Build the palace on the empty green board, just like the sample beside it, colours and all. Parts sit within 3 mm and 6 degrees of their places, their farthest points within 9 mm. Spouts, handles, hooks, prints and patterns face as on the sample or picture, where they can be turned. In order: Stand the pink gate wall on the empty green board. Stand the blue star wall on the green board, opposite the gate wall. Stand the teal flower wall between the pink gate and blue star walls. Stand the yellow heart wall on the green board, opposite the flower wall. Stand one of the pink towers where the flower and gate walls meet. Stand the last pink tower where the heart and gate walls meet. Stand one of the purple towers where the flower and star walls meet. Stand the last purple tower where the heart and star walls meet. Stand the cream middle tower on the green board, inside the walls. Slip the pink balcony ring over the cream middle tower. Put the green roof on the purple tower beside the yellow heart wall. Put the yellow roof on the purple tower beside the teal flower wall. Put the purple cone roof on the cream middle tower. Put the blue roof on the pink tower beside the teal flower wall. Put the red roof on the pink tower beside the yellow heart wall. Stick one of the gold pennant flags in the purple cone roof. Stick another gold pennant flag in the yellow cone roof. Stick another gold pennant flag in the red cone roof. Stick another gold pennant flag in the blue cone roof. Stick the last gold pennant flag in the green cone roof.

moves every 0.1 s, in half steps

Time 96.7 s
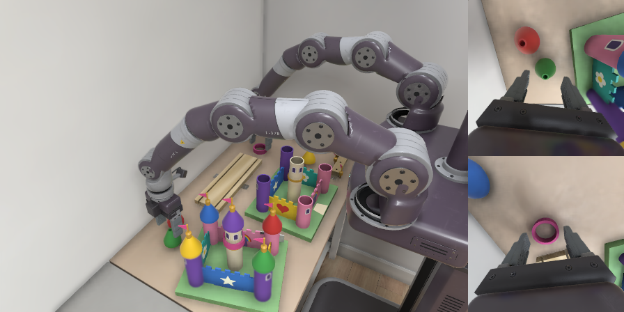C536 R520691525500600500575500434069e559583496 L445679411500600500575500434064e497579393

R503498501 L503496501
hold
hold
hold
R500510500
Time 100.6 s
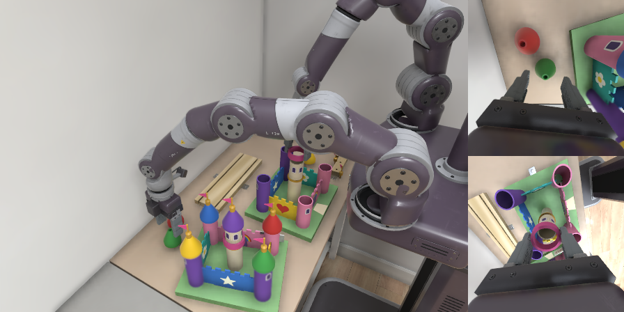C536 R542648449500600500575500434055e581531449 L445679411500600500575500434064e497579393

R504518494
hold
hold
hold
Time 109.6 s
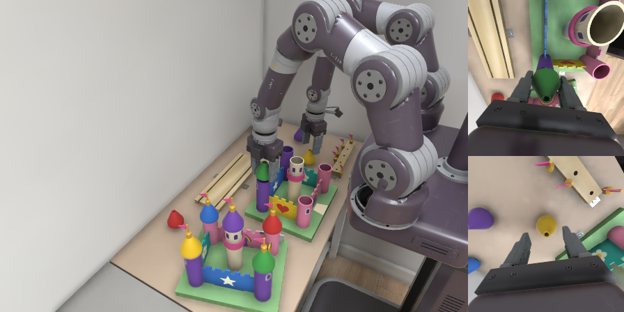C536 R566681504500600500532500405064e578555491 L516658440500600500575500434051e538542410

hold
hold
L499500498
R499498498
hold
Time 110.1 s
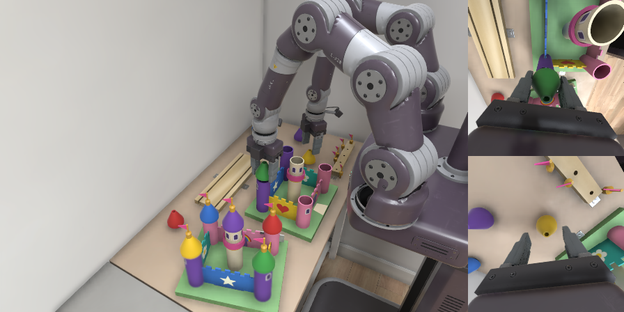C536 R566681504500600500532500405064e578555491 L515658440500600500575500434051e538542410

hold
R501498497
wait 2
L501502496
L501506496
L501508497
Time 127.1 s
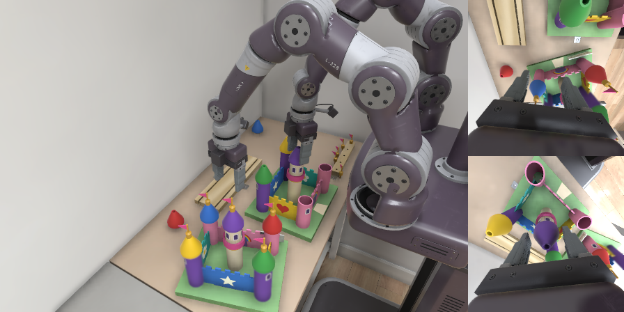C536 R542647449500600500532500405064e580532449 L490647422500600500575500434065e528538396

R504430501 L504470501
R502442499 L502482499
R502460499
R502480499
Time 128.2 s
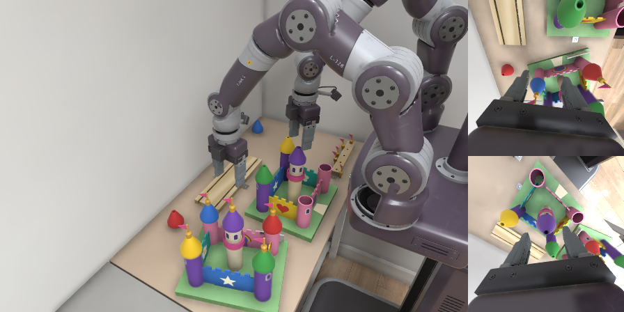C536 R542636449500600500532500405064e589526449 L490644422500600500575500434065e530536395

hold
hold
B500496501
B498485504
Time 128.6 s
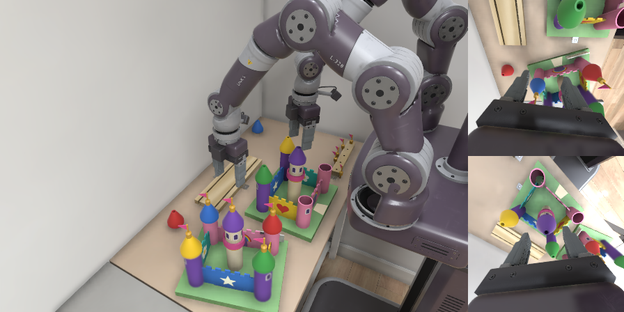C536 R543636449500600500532500405064e589526449 L490644422500600500575500434065e530536396

B497469509
B495456512
B495448514
B494446515
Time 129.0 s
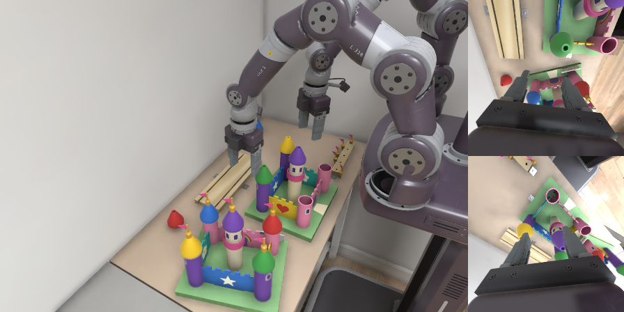C536 R554636463500600500536500407064e598526463 L502644434500600500577500437065e541536407

B495449515
B496459512
B497473508
B499489503
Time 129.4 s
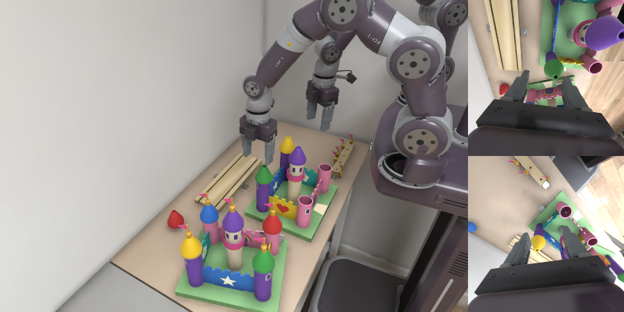C536 R561636475500600499539499408064e607526477 L511644444500600499579500439065e551536419

hold
hold
hold
hold
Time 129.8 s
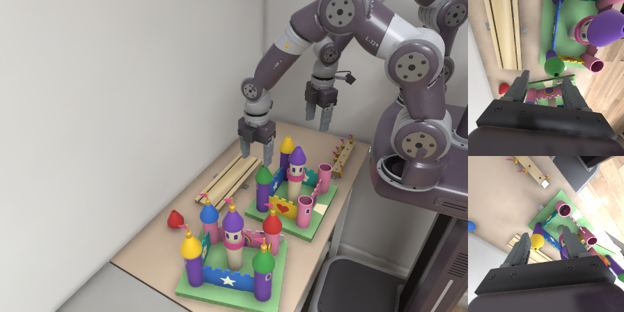C536 R560636473500600500539500408064e607526477 L510644442500600500579500439065e551536419

hold
hold
hold
hold
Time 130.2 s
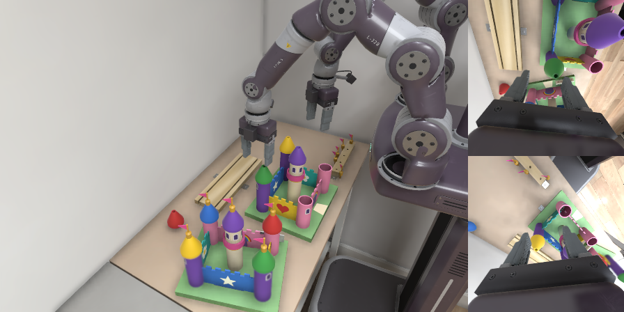C536 R560636474500600500539500408064e607526477 L510644443500600500579500439065e552536419

R494506515501508502500
R486514534501516502500
R478522552499526503500
R469528565499534504500
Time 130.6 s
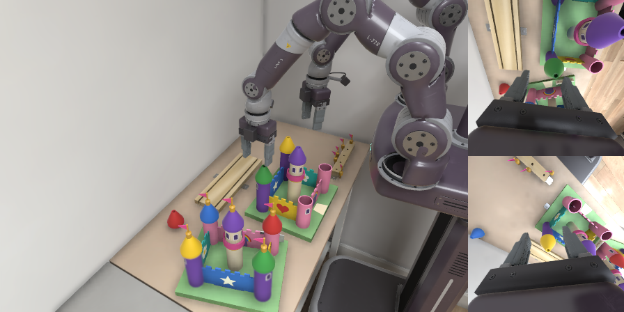C536 R556640482499600499524500403064e603528480 L510644443500600500579500439065e552536419

R466532575500536506500
R464534580500536506500
R463536582500536506500
R462538587503536508500
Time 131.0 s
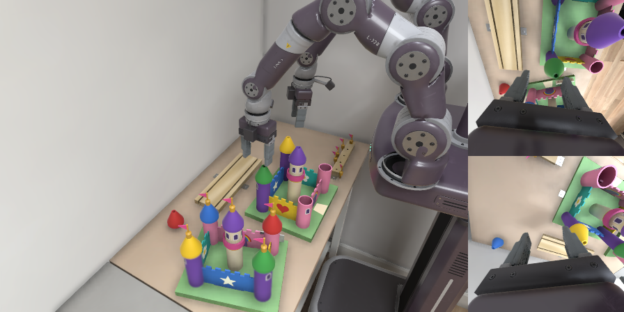C536 R548648499495600499497499400064e594534488 L510644443500600500579500439065e552536419

R461538589503536508500
R459538590503534508500
R457538591503534508500
R457540593504532507500
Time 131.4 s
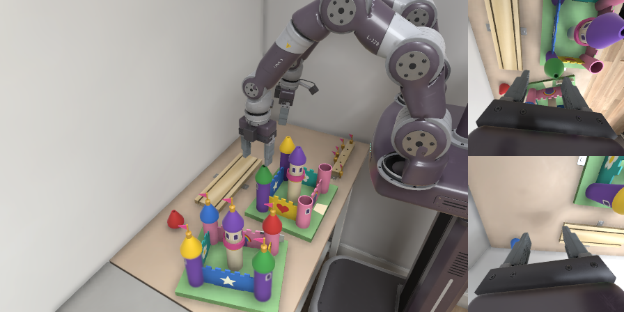C536 R539657519491600502472499404064e586544499 L510644443500600500579500439065e552536419

R459540592504530507500
R459538590504530507500
R459540590504528507500
R457540591505526509500
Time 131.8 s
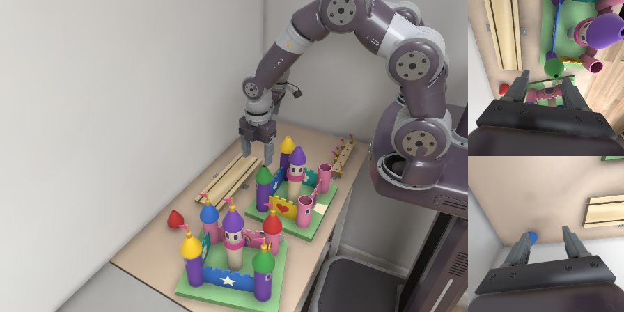C536 R530666539488599506452500412064e580556510 L510644443500600500579500439065e552536419

R459542590505526509500
R460542587504526507500
R464540580506522504500
R469538570506518504500
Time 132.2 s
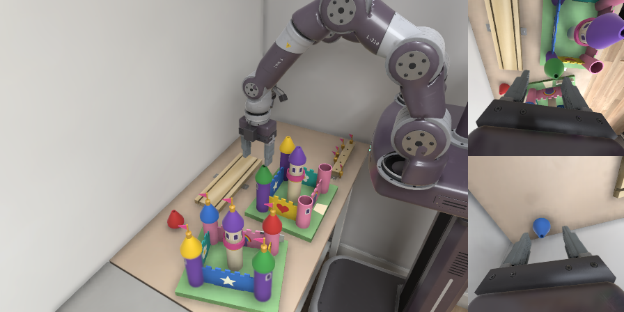C536 R522676557486598511438500422064e576572520 L510644443500600500579500439065e552536419

R478530548504512505500
R486522528504508505500
R494510513
hold
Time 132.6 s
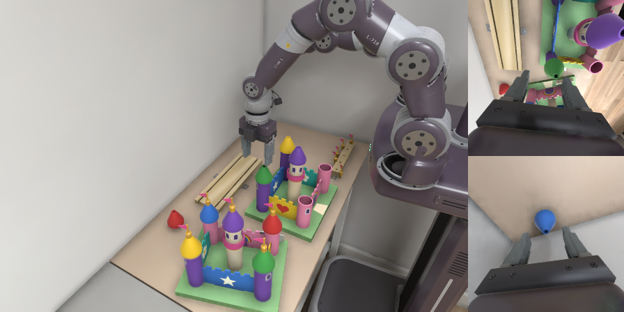C536 R520680563485598513434500425064e574582523 L510644443500600500579500439065e552536419

hold
hold
hold
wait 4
R501520497
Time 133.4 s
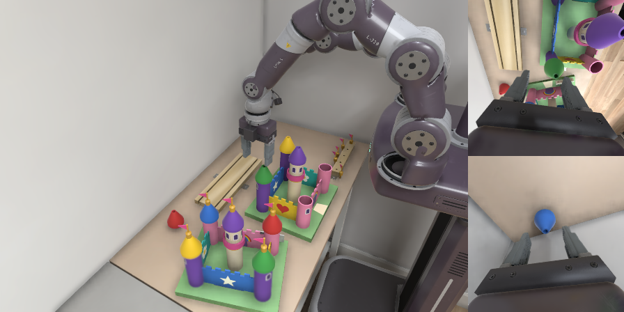C536 R519681563484598514434500425064e574582523 L510644443500600500579500439065e552536419

R502542499499500498500
R500554500
R500554500
R502544499
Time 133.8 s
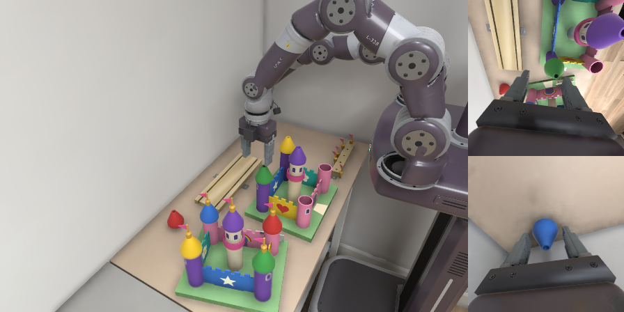C536 R519693563486598513434500425064e573592524 L510644443500600500579500439065e552536419

R502528499
R502512499
R501502497
hold
R501498497500500500483
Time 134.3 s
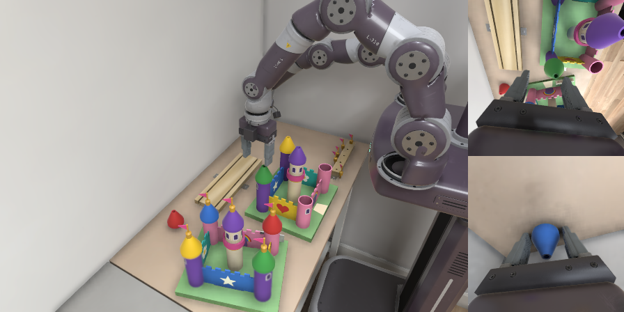C536 R519695563486598513434500425064e573596524 L510644443500600500579500439065e552536419

R502498499
hold
hold
hold
hold
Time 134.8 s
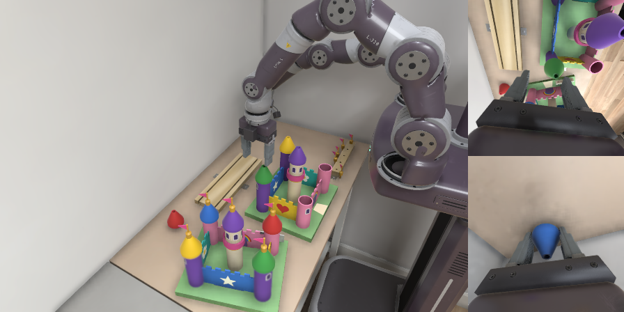C536 R519695563486598513434500425051e573596524 L510644443500600500579500439065e552536419

hold
hold
R502498499500500500495
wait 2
R501480497
R504462494500502500500
R517452482500508500500
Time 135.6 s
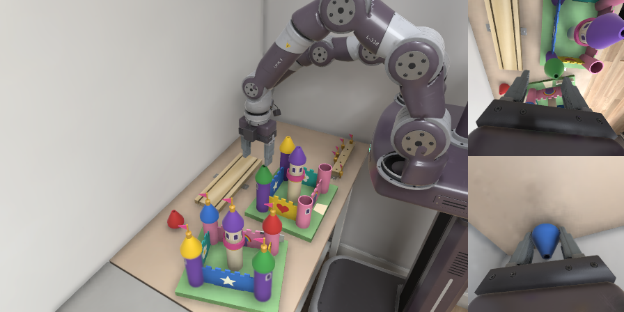C536 R519692563485598513433500425051e573592523 L510644443500600500579500439065e552536419

R535454465500516500500
R552458447500524500500
R565462429497530499500
R568466420497532499500
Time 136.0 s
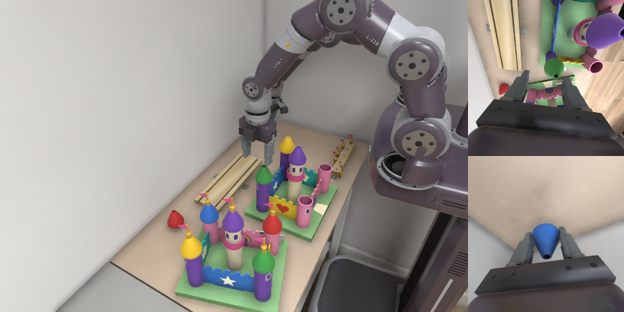C536 R529683552487598516422500437051e576574518 L510644443500600500579500439065e552536419

R567472418499534498500
R566474414499532498500
R563474411497530499500
R560474408497528499500
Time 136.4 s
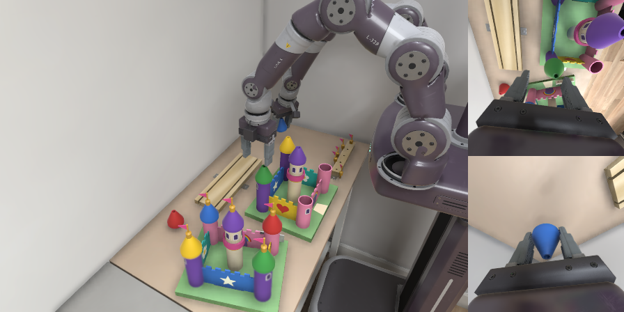C536 R543677534491598518410500457051e581561507 L510644443500600500579500439065e552536419

R557474407500526500500
R553474406500524500500
R550474405497522499500
R548474404497520499500
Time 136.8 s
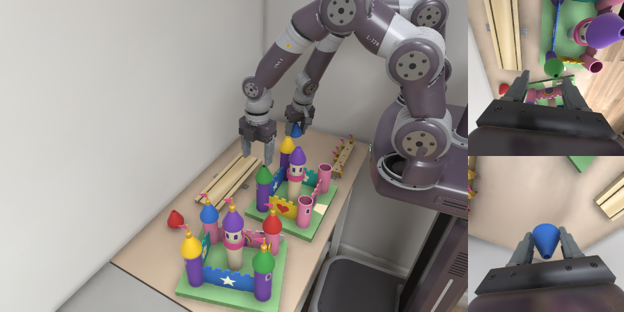C536 R554671514494598520403500474051e588553493 L510644443500600500579500439065e552536419

R543474403497516499500
R540474400497512499500
R537474399497510499500
R532474396
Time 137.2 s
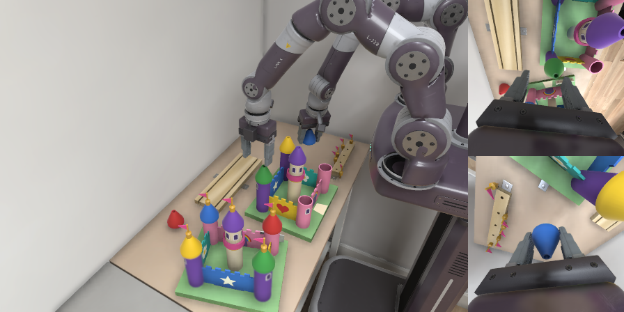C536 R562665493496598521401500484051e596547480 L510644443500600500579500439065e552536419

R528474395497504499500
R526478396
R522484397
R517496408
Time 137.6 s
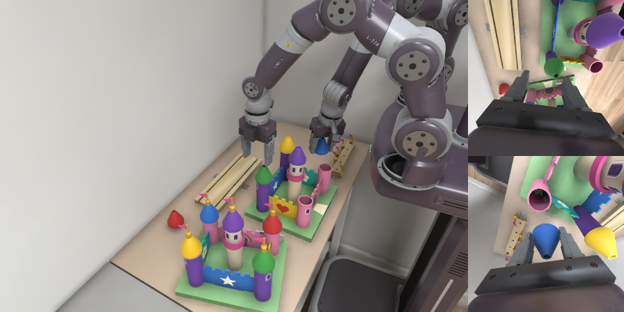C536 R566660471497598521401500486051e602544468 L510644443500600500579500439065e552536419

R513508426
R507518453
R502522476
R501516491
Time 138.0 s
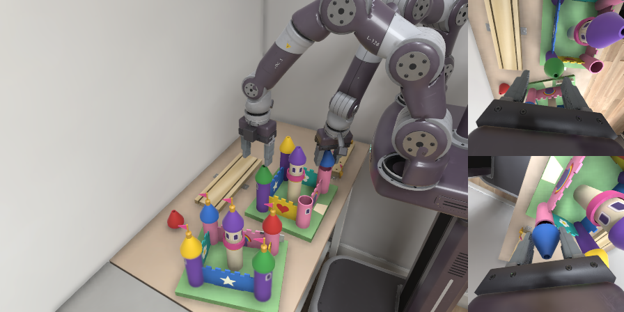C536 R568664460497598520401500486051e600547462 L510644443500600500579500439065e552536419

hold
hold
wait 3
R503498501
hold
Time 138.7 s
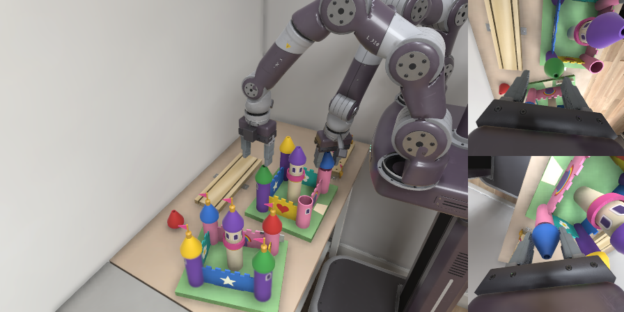C536 R568665460497598520401500486051e600547462 L510644443500600500579500439065e552536419

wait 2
R504500501
R505502503
R504504501
R503508501
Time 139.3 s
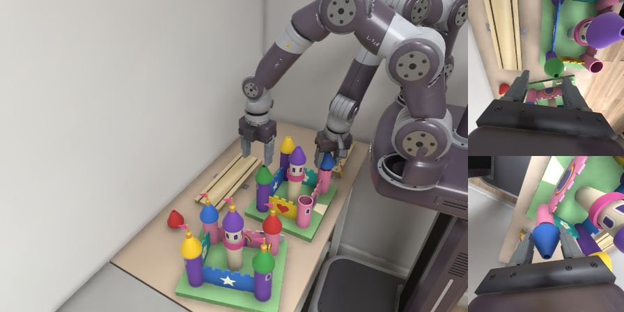C536 R568665460497598520401500486051e600547462 L510644443500600500579500439065e552536419

R503510501500498500500
R502510499
R502510499
R502510499
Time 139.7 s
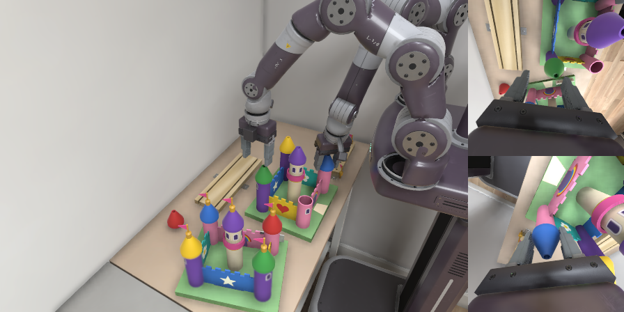C536 R568668460497598520401500485051e599549461 L510644443500600500579500439065e552536419

R502506499
R503498501
hold
hold
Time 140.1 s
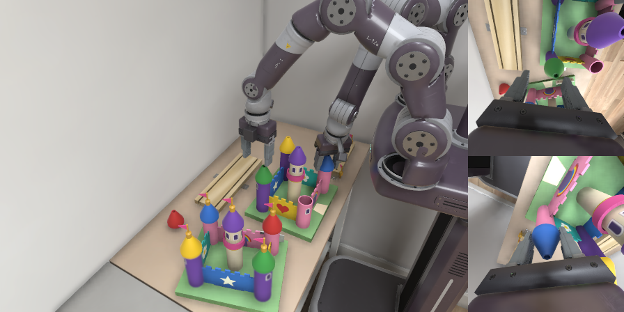C536 R568668460497598520401500485051e599549461 L510644443500600500579500439065e552536419

R502498499
hold
hold
R502498499500500500513
hold
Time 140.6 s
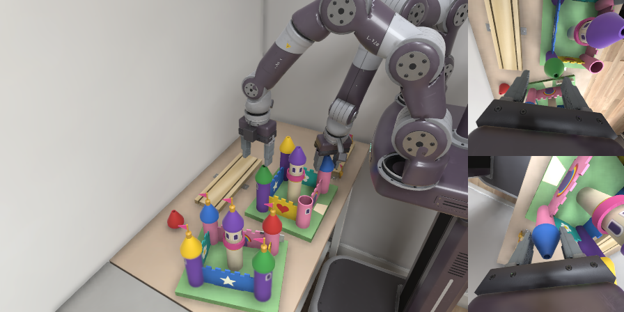C536 R568668460497598520401500485064e599549461 L510644443500600500579500439065e552536419

hold
hold
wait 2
R503476501
R503454501498500501500
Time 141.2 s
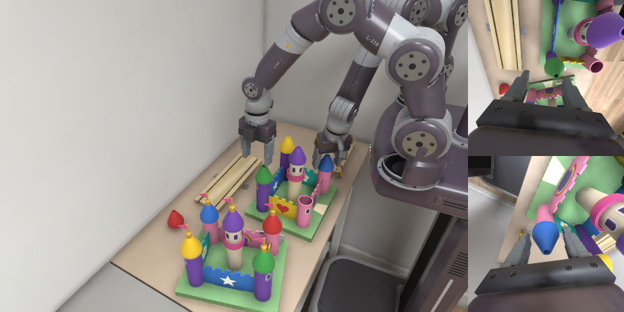C536 R568665460497598520401500485064e599548462 L510644443500600500579500439065e552536419

R504448499494500500500
R503454497490500497500
R503462495482500496500
R503472495475500496500
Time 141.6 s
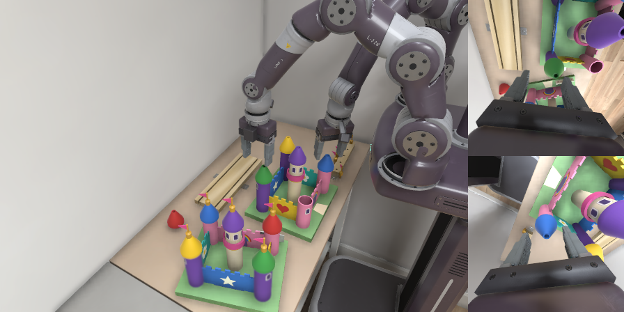C536 R568656459499600509401500485064e604540466 L510644443500600500579500439065e552536419

R503486495480500496500
R501496497487500498500
hold
R502498499
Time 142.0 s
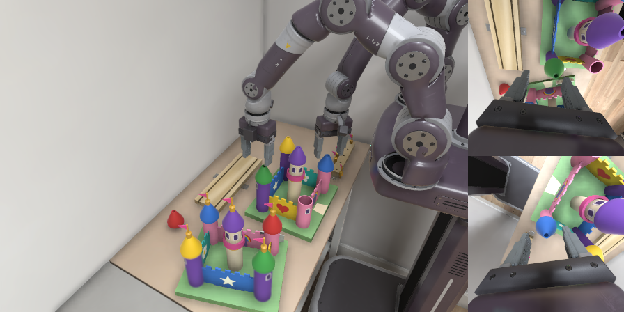C536 R568655459500600500401500485064e604538469 L510644443500600500579500439065e552536419

hold
hold
B500501499
B498507493
B495519483
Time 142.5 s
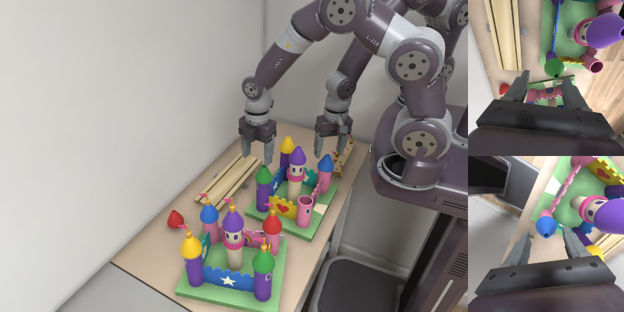C536 R568655458500600500401500486064e604538468 L510644443500600499579500439065e551536419

B492532471
R501498489 B490544460
B488553452
B487558447
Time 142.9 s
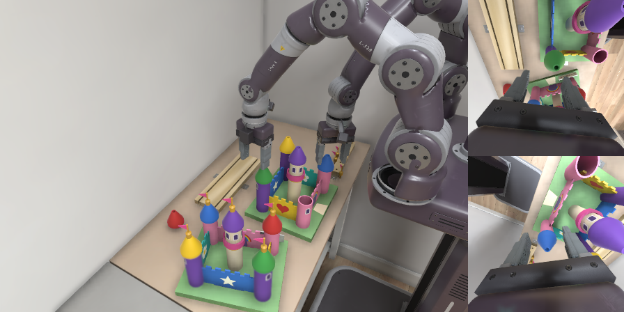C536 R567655447500600500400500497064e604538453 L507644438500600500572500430065e545536410

B487559445
B488557447
B489553452
B490545459
